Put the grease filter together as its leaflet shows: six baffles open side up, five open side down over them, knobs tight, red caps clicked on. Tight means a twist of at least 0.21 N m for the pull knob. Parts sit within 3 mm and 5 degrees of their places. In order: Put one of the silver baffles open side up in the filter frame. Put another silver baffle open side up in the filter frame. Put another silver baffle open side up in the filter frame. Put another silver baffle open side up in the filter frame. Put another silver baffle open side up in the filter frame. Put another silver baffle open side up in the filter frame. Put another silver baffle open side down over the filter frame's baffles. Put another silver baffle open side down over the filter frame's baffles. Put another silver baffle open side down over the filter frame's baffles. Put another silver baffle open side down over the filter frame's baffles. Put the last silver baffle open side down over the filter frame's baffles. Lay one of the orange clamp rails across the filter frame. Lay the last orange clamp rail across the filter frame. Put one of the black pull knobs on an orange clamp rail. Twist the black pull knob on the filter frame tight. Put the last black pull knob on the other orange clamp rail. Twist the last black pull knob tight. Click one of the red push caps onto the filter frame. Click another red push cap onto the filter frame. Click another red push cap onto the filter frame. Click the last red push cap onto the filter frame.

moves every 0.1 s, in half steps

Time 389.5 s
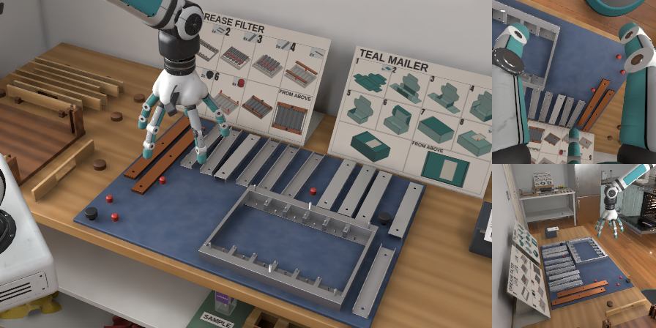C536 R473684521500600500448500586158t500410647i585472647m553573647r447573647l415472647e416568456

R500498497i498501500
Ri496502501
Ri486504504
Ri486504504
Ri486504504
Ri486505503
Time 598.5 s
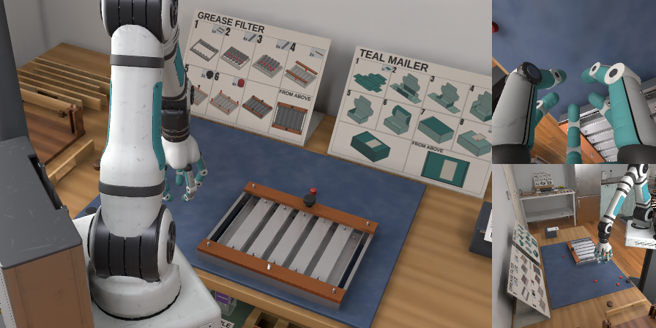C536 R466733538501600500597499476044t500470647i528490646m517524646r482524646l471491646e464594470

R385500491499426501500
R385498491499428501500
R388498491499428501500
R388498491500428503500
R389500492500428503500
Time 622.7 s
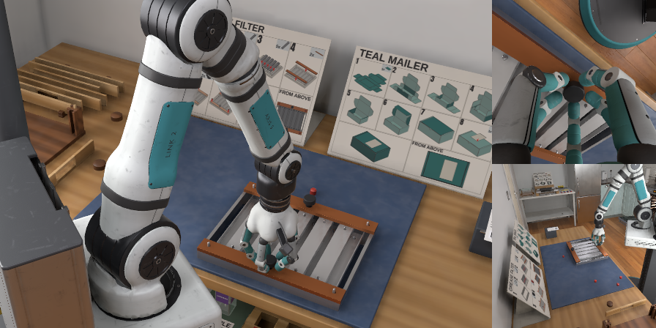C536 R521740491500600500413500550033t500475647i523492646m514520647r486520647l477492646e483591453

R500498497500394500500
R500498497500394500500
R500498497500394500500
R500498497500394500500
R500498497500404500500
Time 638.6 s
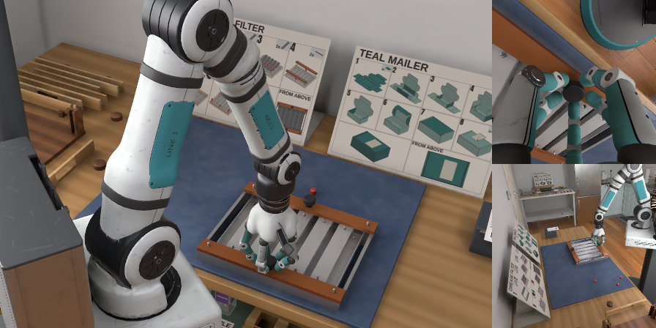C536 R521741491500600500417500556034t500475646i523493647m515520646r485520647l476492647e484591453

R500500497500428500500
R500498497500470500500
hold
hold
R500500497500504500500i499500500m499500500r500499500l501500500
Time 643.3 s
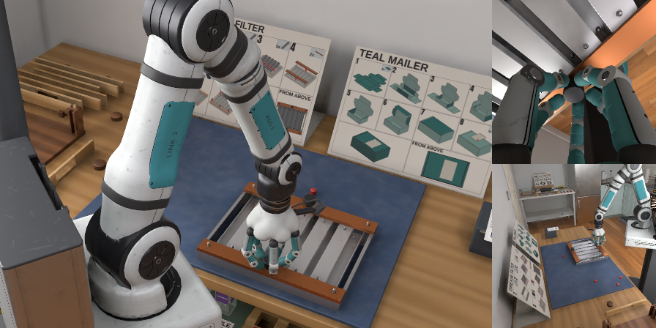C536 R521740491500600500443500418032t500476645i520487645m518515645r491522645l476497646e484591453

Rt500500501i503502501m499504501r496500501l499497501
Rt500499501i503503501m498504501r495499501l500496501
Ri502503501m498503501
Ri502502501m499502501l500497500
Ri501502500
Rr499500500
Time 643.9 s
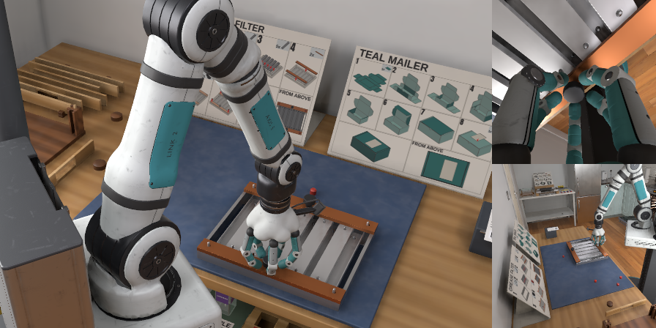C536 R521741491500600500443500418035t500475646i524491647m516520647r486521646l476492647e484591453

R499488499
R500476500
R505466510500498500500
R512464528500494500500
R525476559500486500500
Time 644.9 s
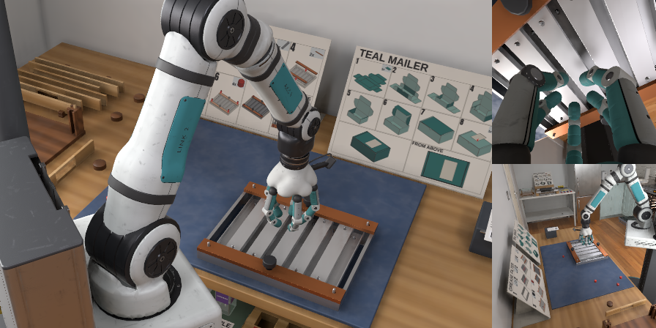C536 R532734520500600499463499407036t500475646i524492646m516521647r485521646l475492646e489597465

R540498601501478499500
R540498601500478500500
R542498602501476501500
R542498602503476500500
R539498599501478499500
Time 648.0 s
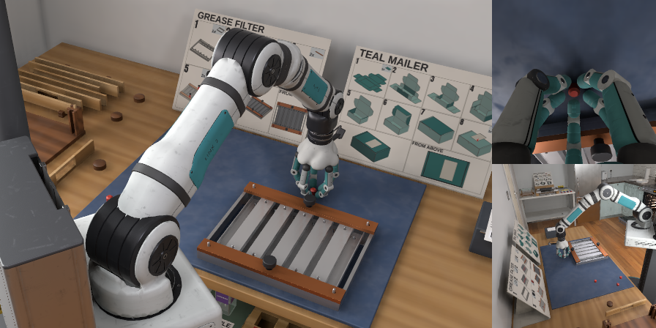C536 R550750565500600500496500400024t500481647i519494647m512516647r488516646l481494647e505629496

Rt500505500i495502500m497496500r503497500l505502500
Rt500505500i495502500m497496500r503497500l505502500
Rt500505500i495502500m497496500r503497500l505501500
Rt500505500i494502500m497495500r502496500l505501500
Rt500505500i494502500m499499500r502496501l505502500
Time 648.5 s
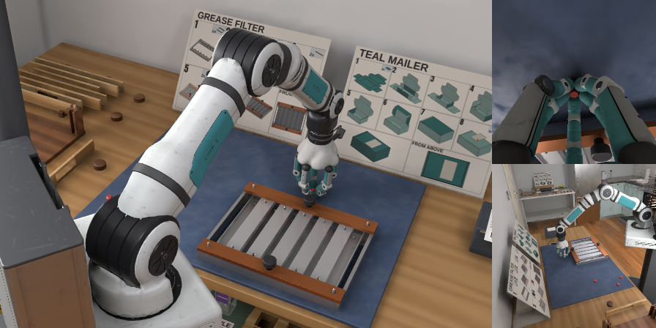C536 R550750566500600500496500400014t500487647i513496648m509512648r491513647l486496648e505629496

Rt500503498i495501497m497496497r502497498l505501497
R500498497t500509494i487504491m491488491r507490492l513504491
Rt500514490i479506484m487481485r512483485l520506485
Rt500516489i477507483m486480484r513482485l522507484
Rt500515491i478507485r512483487l521507486
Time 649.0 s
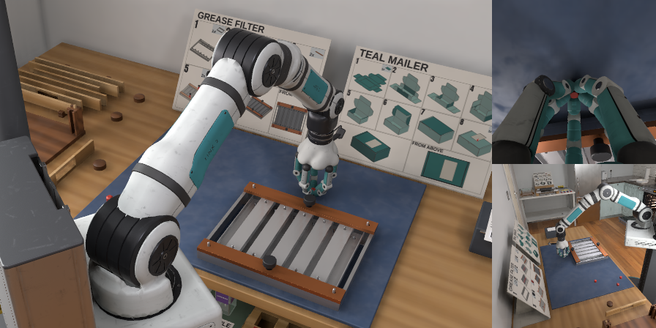C536 R550750565500600500496500400010t500488646i512496646m508511646r492511645l488496646e505629496

R499490499
R499478499
R500460497m487481485
R500438497
R508428486
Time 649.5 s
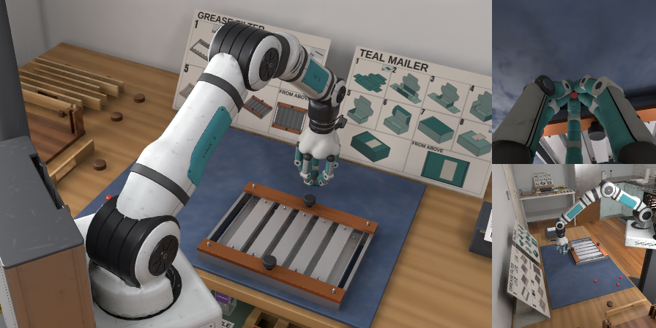C536 R550740565500600500496500400010t500488646i512496646m508511646r492511645l488496646e503625493

R523430467
R542448441
R557474422
R565492410
R566498409
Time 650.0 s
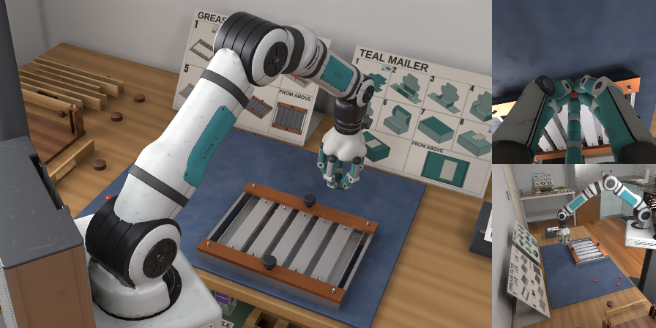C536 R564732548500600500496500400010t500488646i512496646m508511646r492511645l488496646e506616483

R565498410
R562498413
R553498423
R539498441
R524498462
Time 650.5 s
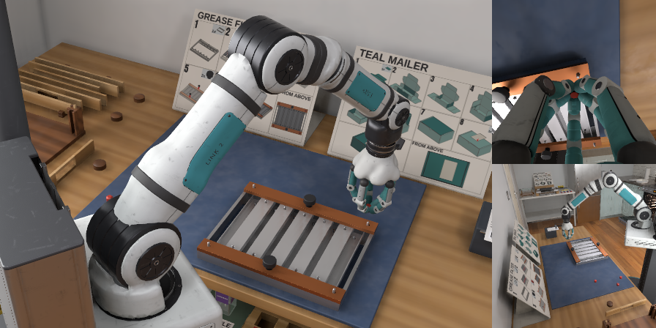C536 R578732529500600500496500400010t500488646i512496646m508511646r492511645l488496646e512614474

R511498483
hold
hold
R500518506i478507485m486482486l521506486
R502536510
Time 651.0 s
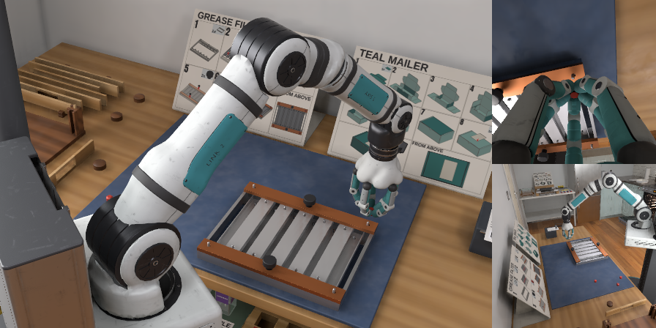C536 R579735528500600500496499400010t500488646i512496646m508511646r492511645l488496646e513615474

R500538506
R499526501
R497518497
R500514497
R500508497
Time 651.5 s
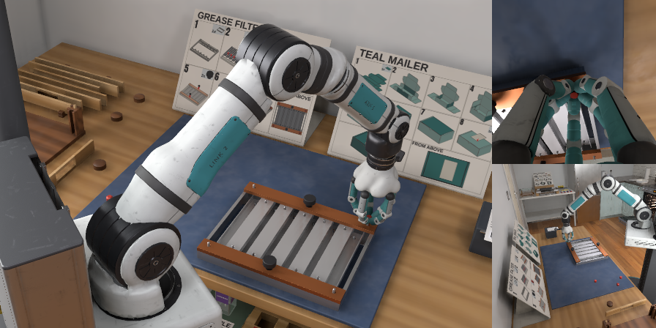C536 R579740529500600500496500400010t500488646i512496646m508511646r492511645l488496646e515618476

hold
Rr513485488
hold
hold
R498500496
R497496494
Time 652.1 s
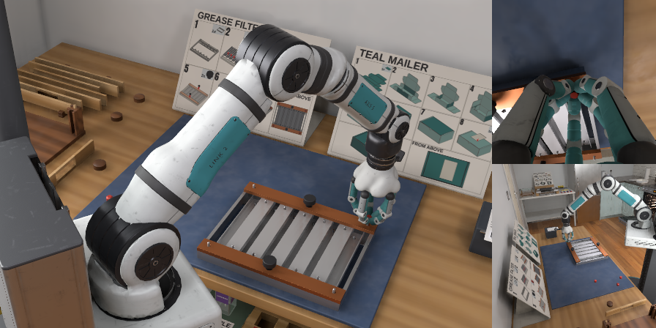C536 R579740529500600500496500400010t500488646i512496646m508511646r492511645l488496646e515618476

R498502496
R498508496
hold
R498508496
hold
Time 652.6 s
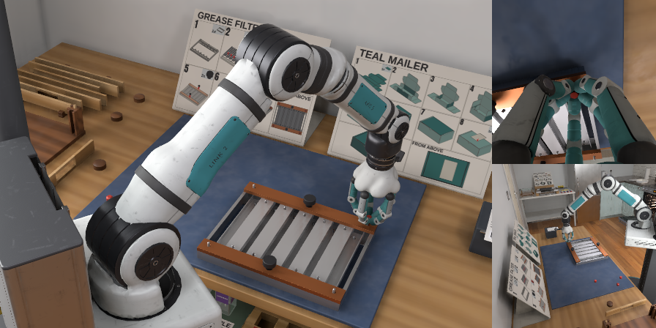C536 R579740529500600500496500400010t500488646i512496646m508511646r492512645l488496646e515618476

hold
R498500496
R498494496
R499496499
R499498501
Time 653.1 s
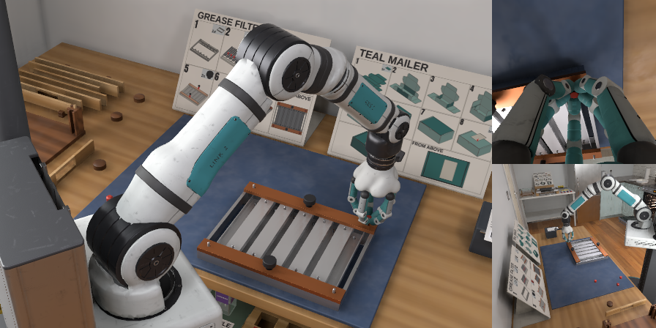C536 R579740529500600500496499400010t500488646i512496646m508511646r492512645l488496646e515618476

R500504500r512484488
R501508499m487481485
R500508497
hold
hold
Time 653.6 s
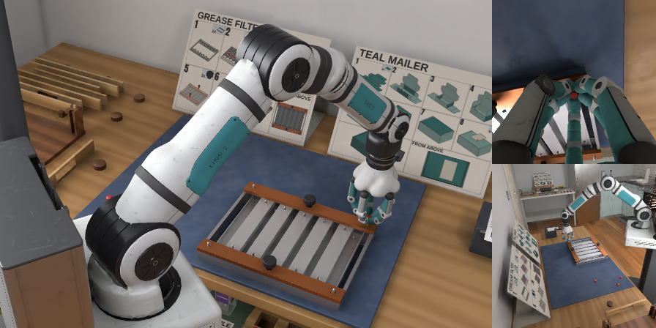C536 R579740530500600500496500400010t500488646i512496646m508511646r492512645l488496646e515618476

R500500497
R500494497
R501496496
R503500494
R501504496
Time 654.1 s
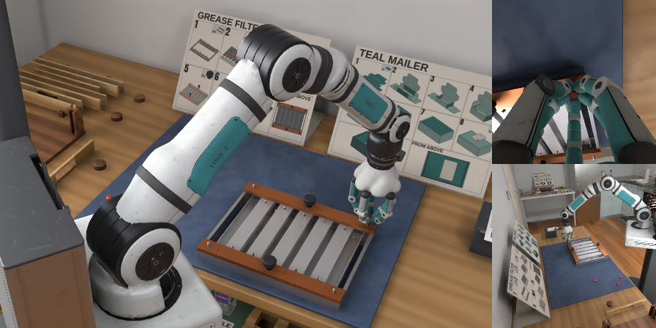C536 R579740529500600500496500400010t500488646i512496646m508511646r492512645l488496646e515618476

R500508497
hold
R498508496
hold
hold
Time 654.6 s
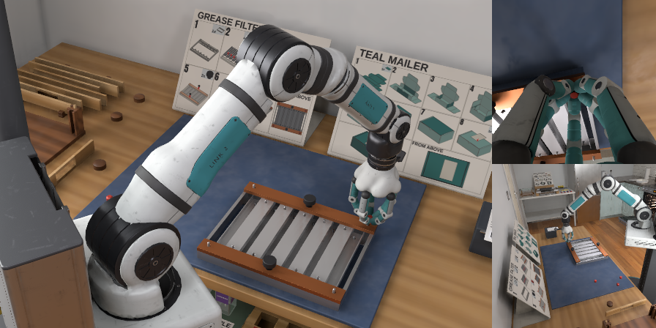C536 R579740529500600500496500400010t500488646i512496646m508511646r492511645l488496646e516618476

R498494496
R498480496
R500468497
R499462499
R499464499
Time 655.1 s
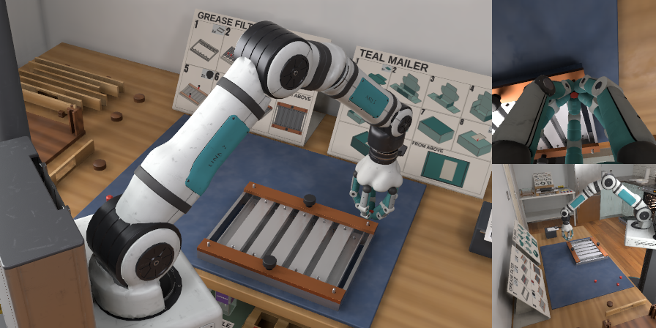C536 R579734529500600500496500400010t500488646i512496646m508511646r492512645l488496646e513615474

R499470499
R500482497
hold
hold
hold
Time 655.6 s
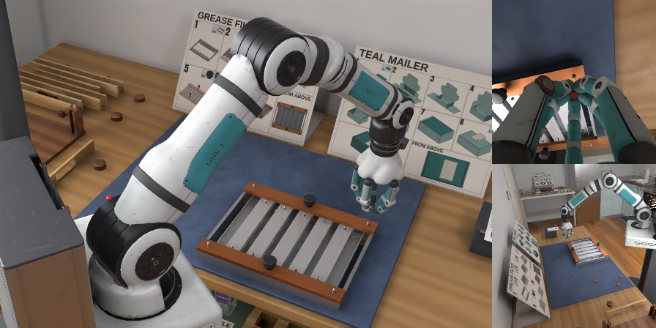C536 R579731529500600500496500400010t500488646i512496646m508511646r492512645l488496646e513614474

R497518497
R496538496
R498542496t500516490i478508484r511484488
R500530497
R500520497
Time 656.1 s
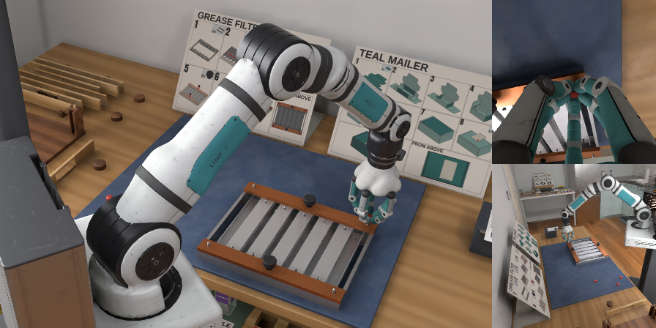C536 R579740529500600499496499400010t500488646i512496646m508511646r492511645l488496646e515618476

R497514497
R499508499
hold
hold
hold
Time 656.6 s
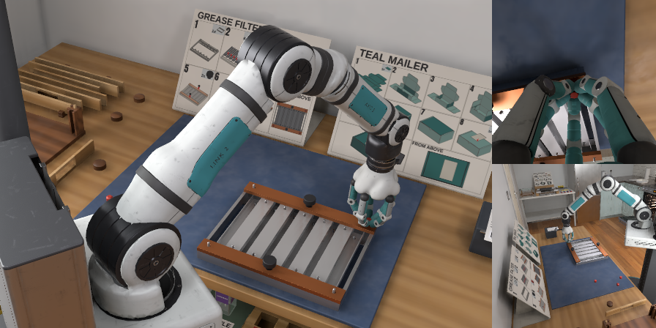C536 R579742529500600499496499400010t500488646i512497646m508511646r492511645l488496646e516619476

R501502499
R501506499
R501510499
R501514499
hold
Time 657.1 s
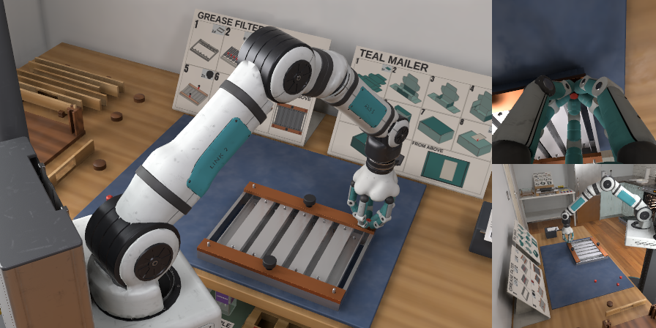C536 R579743529500600500496500400010t500489646i511497646m508511646r492512646l487496646e516619477

hold
R500506500t500514491i479506485m487481485r513482486
R500500500
R501496499
R501494499
hold
R501494499
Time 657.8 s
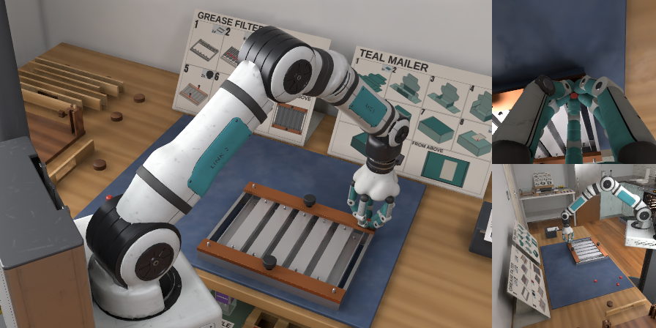C536 R579742529500600499496499400011t500488646i512497646m508512647r492512646l487496646e516619476

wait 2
R500496500t500508496i489504493m493490493r507491494l512504493
R500498500t500501500i499500500m500499500r500499500l501500500
Rt500499500i501500500m500501500r499500500l499500500
R501498499r499500500
Rt500499499i500500499m500500499r500500499l500500499
Rt500499499i501499499m501500499r500500499l499499499
Rt500494499i505498499m503503499r498503499l496498499
Rt500493501i506497501m505504500r496506500l494497500
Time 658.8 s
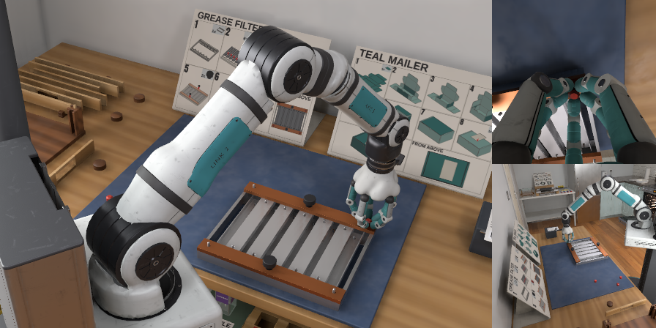C536 R579742529500600500496500400019t500484645i515496645m510514646r489515646l483495646e516619476

Rt500494501i506498501m504504500r496506500
Rm502502501r498503501l497499501
Ri502499500r500500501
Rr501498501l501500500
Rl501500500
hold
R499496499t500498500i502499500m501501500r500501500l498500500
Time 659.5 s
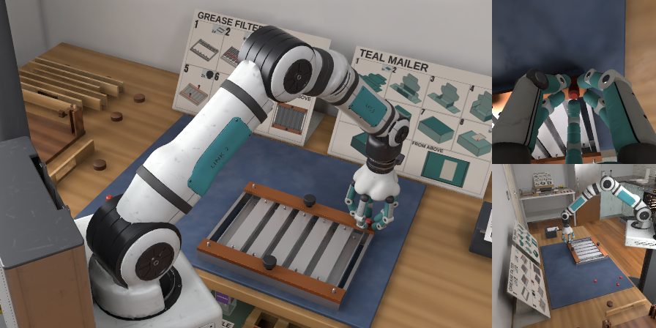C536 R579742529500600500496500400027t500479646i520493646m513517647r487517647l480493647e516619476

R499488499
R499476499t500498500
R492462500
R477456504500498500500
R448466514500494500500
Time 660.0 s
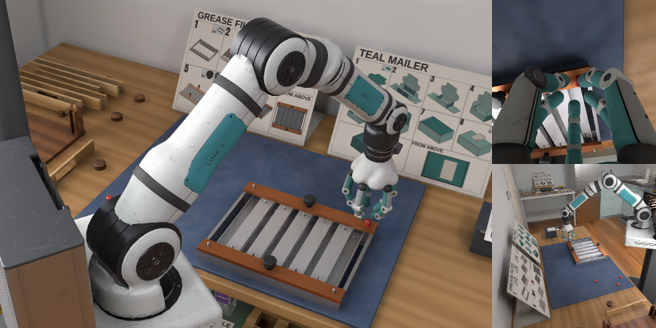C536 R576735530500600500497500400030t500477646i522493646m514518647r487519647l478493647e513615475

R417484524500488500500
R401494533500486500500
R398496533500486500500
R398498530501486501500
R398498530501486501500
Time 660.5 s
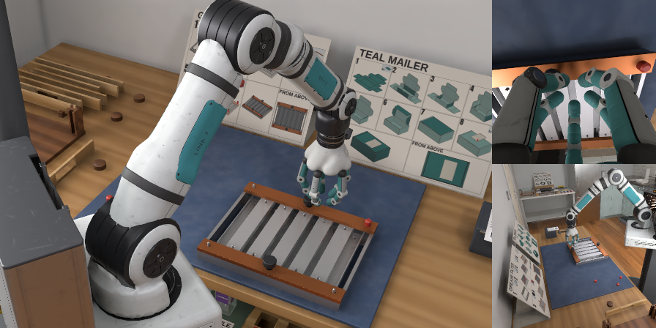C536 R549734539500600500510500400030t500477646i522493646m514518647r487519647l478493647e500608477

R399498532501486501500
R399498532500486500500
R398498530499488501500
R398498533500488503500
R398498533501486501500
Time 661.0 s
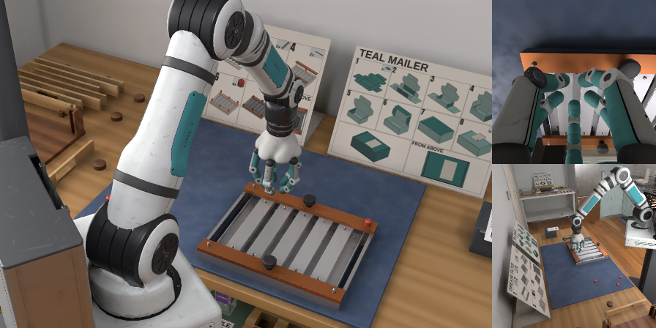C536 R522734548500600499522499402030t500477646i522493646m514518647r487519647l478493647e488604479

R399498532501486501500
R398496530501486501500
R398498530500486500500
R396498532500486500500
R399498532500488503500
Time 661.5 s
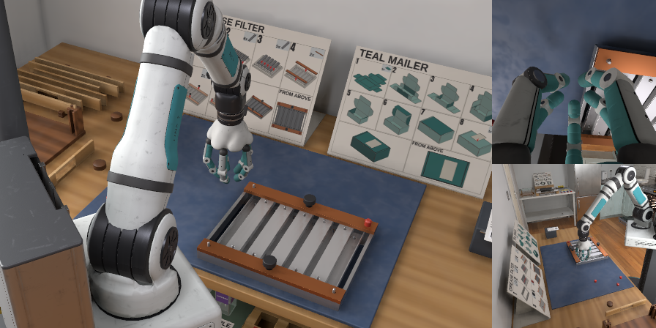C536 R495734557501600500534499406030t500477646i522493646m514518647r487519647l478493647e477603483

R399498532500488503500
R399498532501486501500
R396498532501486501500
R399496532501486501500
R403498530500488500500
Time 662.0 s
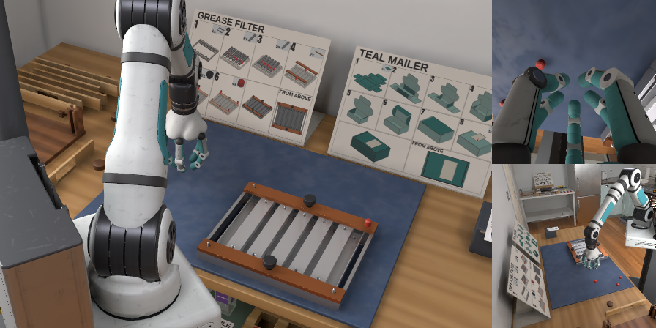C536 R468733566500600500546500411030t500477646i522493646m514518647r487519647l478493647e466605487

R410500528500488500500
R431508521501490501500
R457514511
R480510503501498501500
R494504500
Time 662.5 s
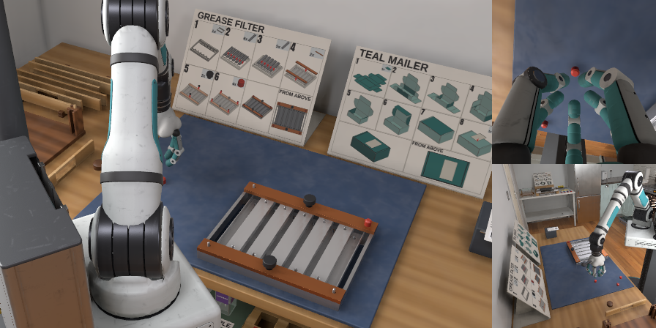C536 R455736571500600500551500414030t500477646i522493646m514518647r487519647l478493647e460609491

hold
hold
R503522497
R506546497
R506554497
R503548497
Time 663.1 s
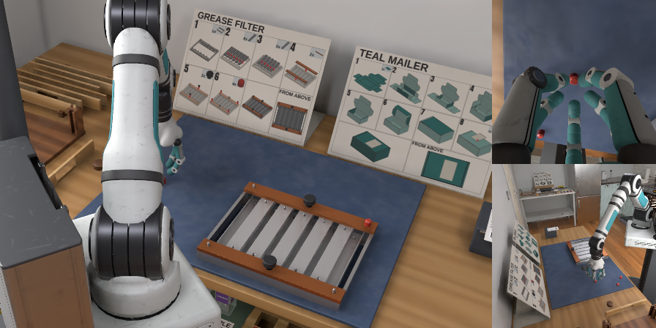C536 R456744571500600500551500414030t500477646i522493646m514518647r487519647l478493647e460612495

R500538497
R500526497
R500512497
R500502497
hold
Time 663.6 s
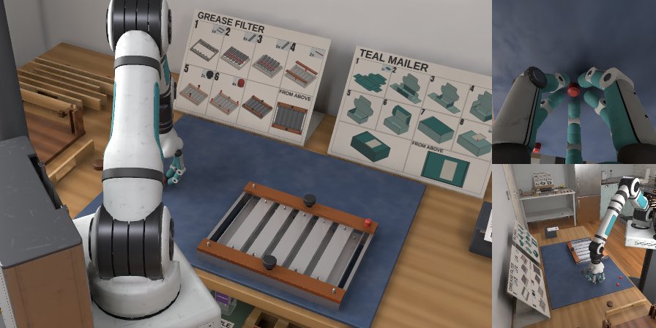C536 R456750570500600500551500414030t500477646i522493646m514518647r487519647l478493647e460615498

hold
Rt500503500i497501500m497497500r502496500l503501500
Rt500505500i496502500m496495500r503495500l505501500
hold
Rt500505500i496502500m496495499r504495499l505501500
Rt500505500i495501500m496495499r504495499l505502500
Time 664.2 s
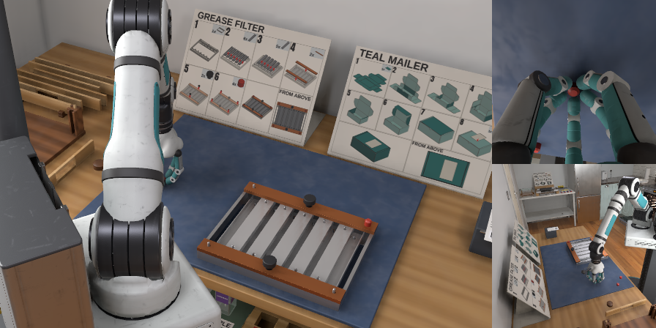C536 R456750570500600500551500414017t500483647i517495647m509513647r491513647l483495647e460615498

Rt500505500m497495500r503495500l505502500
Rt500505500i495501500m497496500r503496500l505502500
Rt500500499i495502500m500500499r500500499l506502500
Rt500502499i499501500m498497499r502498499l503501499
Rt500508495i491503494m493490493r507491493l510503493
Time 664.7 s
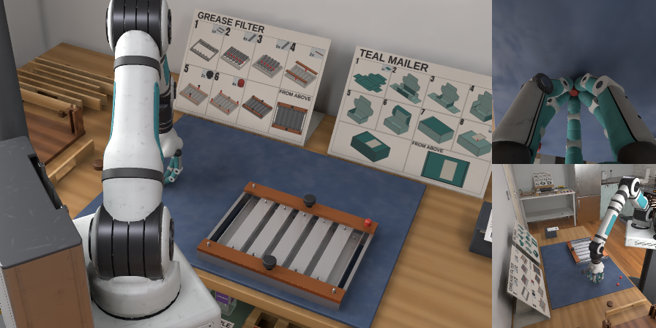C536 R456750571500600500551500414013t500485647i514495648m508512648r492512647l487496648e460615498

Rt500514492i483505488m488483488r512484488l518505487
Rt500518490i478507484m485479483r514480484l523507484
Rt500517490r513481485
R499492499i479507486l521507485
R499480499
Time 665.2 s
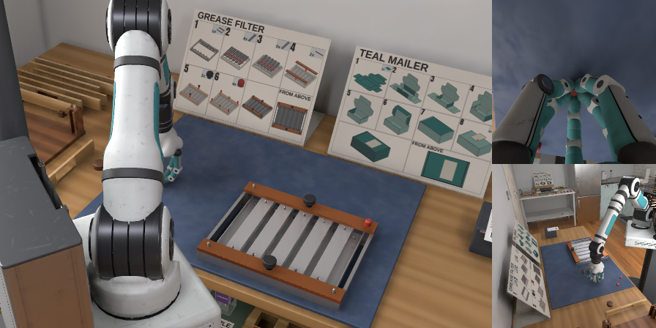C536 R455749571500600500551500414006t500488645i510497644m506509646r494508645l489496646e460615498

R501460499r513482486l521507485
R500440497t500512493i484505489m488484487l518506488
R513428495i483506488m488483486r512484487l519506487
R536428490
R567446484t500512492
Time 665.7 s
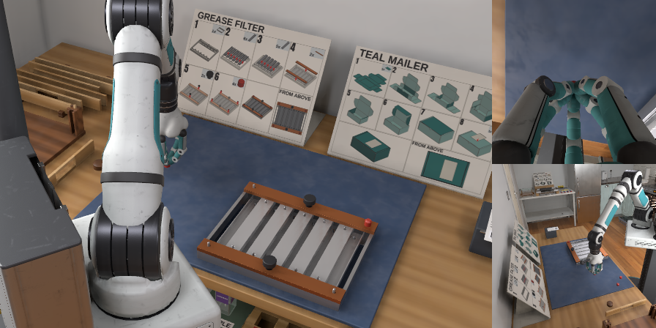C536 R463732569500600500551500414003t500490645i510497644m505507645r494507645l490496645e463606489

R593474480t500498501i502500501m499500500r500501500l500501500
R605494478t500504498i494502497m494493495r505494496l508503496
R610500477t500509495i487504492m490487490r509488491l514505491
R610498477t500512493i485505490m489485488r510486489l516506489
R610498477t500512493i485505490m489485488r510486489l517506489
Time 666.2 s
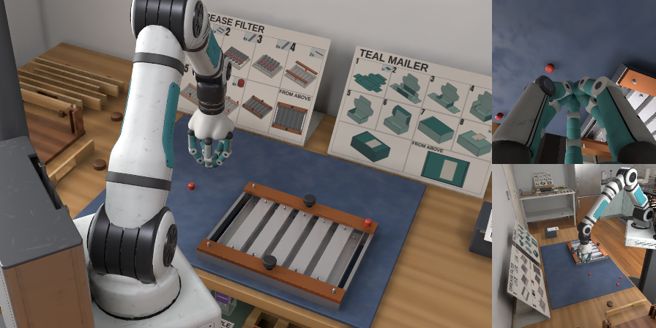C536 R489732564499600500551501414002t500490645i509497644m506507646r495507645l491496645e473605486

R607498477t500512493i485505490m488484487r511486488l517506488
R604498477t500513492i484506489m488483486r511485487l518507487
R588498479t500498502i503499503m500500501r499502502l498500502
R567498484t500502502i500500503m498498502r501499502l502501502
R541498489t500503501i499501502m497496502
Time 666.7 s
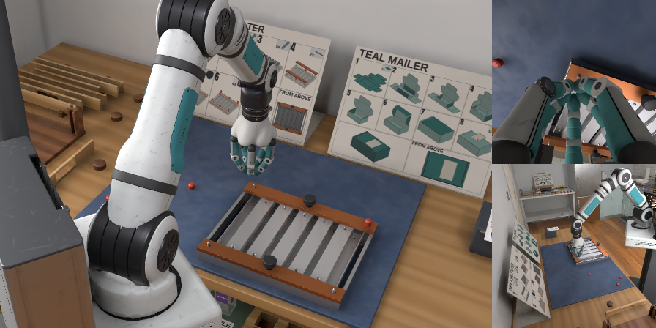C536 R512732559499600500551500414007t500488648i511496647m507509649r494509647l489496648e483606484

R517498494t500506499i496502500m495494501r504495501l506503500
Rt500507498i493503501r505494501l508503500
Rt500506497i491503500m494492497r505493499l509503499
Rt500512493i486504491m488484490r510486490l516505490
R498508496t500518489i478507483m482475483r516478483l526508484
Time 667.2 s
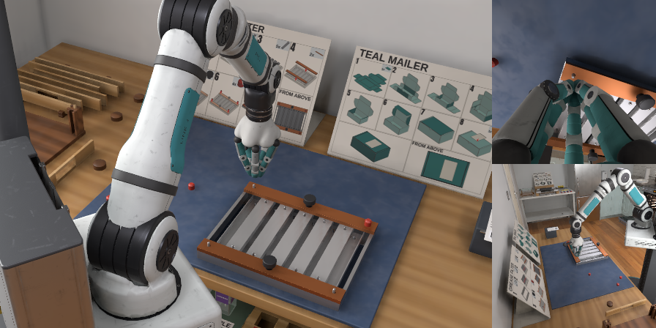C536 R513733559500600500551500414002t500491648i508497649m506508652r495507650l492497650e484606485

R496528496t500521487i475508478m479471479r518474479l530510479
R496538496i476508481r517475481l529510481
R497532497
R500520497500500500500
R500516497l529510480
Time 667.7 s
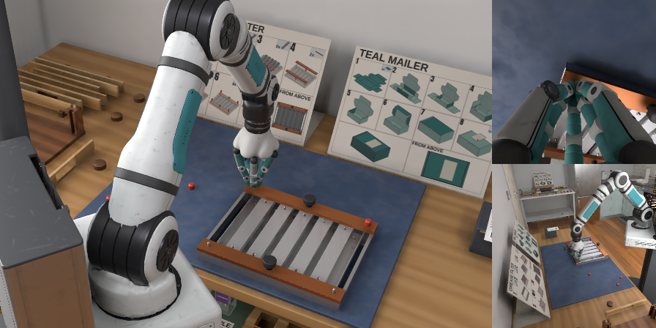C536 R513741559500600500551500414001t500491648i508497648m505506651r495506650l492497650e485610488

R500510497
hold
Rt500516490i481507486m483478484r515480484l524509484
Rt500512494i487505491m487484490r511486490l518506490
Rt500509496i491503494m490488493r508490493l513505493
R499502499
R499506499t500510495r508489493
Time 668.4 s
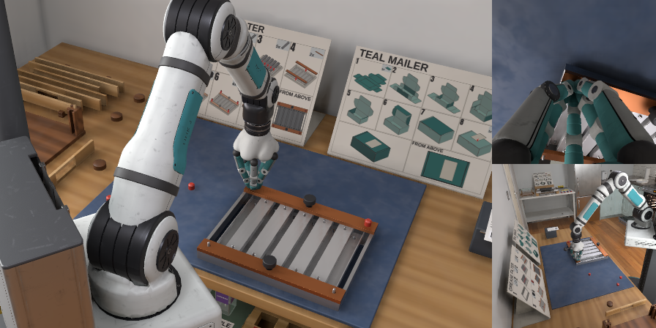C536 R513742559500600500551500414000t500492648i508497647m505506651r496506650l493497650e485610489

R499510499
R499516499
R499518499
hold
hold
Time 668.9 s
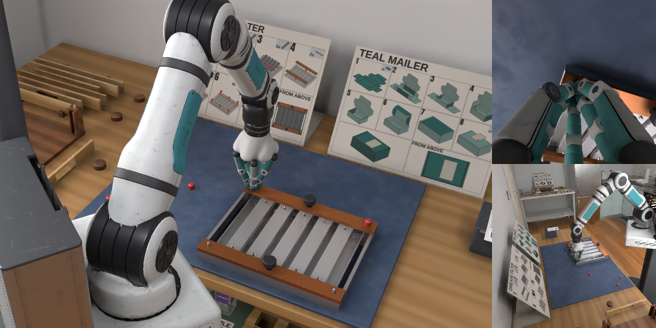C536 R513742559500600500551500414000t500493647i508498647m505506651r496506650l492497650e485611489

R500510497
R500502497
R500498497
R500494497
hold
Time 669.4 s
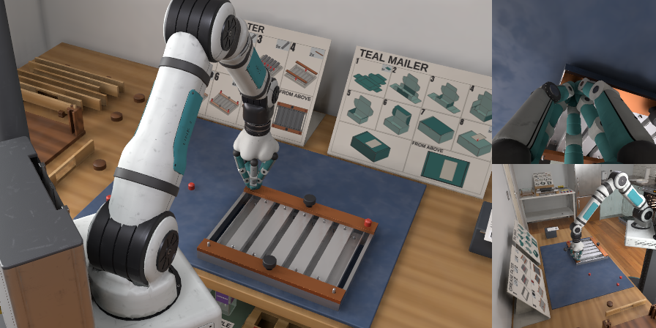C536 R513741559500600500551500414000t500492648i509498647m505506651r495506650l492497651e485610489

R499496499
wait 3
Rt500503497i494501496m495493496r506494495l509503494
Rt500492500i503498498m502502497r497505498l495499498
Rt500489499i509497499m507509496r495509496l490498496
Rt500488500i509497499m507509497r493512498l488497498
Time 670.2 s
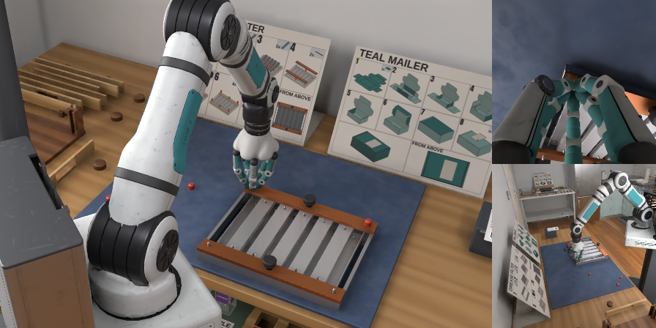C536 R513741559500600500551500414012t500484647i514495646m507509648r491511648l486495648e485610489

Rt500493499m509512500r496507498l493498497
Rm504506499
hold
hold
hold
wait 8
